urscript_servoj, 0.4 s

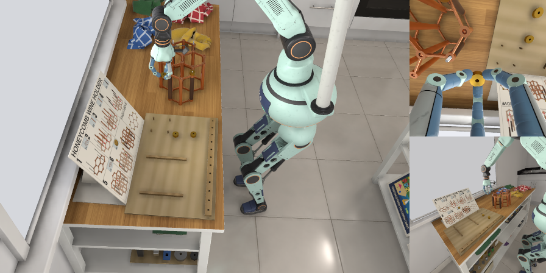R joints 4 26 97 2 49 -61, 500 -33 194, 0 1 -100, 56 83 1, 20, tips 0 -18 145, 15 9 146, -16 9 146. Torso joints 268. Base. Camera 570 1184 1189, -14 -65 -75, -99 15 6
servoj([0.0702, 0.4506, 1.6846, 0.0271, 0.8619, -1.0668])
rq_move(220)
set_thumb([0.000, -0.018, 0.145])
set_index([0.015, 0.009, 0.146])
set_middle([-0.016, 0.009, 0.146])
set_torso([0.268])
set_base([0.000, 0.000, 0.0000])

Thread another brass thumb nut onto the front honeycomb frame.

servoj([0.2629, 0.4329, 1.7095, 0.0497, 0.8588, -1.5992])
rq_move(246)
set_thumb([0.000, -0.011, 0.142])
set_index([0.007, 0.004, 0.141])
set_middle([-0.005, 0.002, 0.140])
set_base([0.000, 0.000, 0.0001])
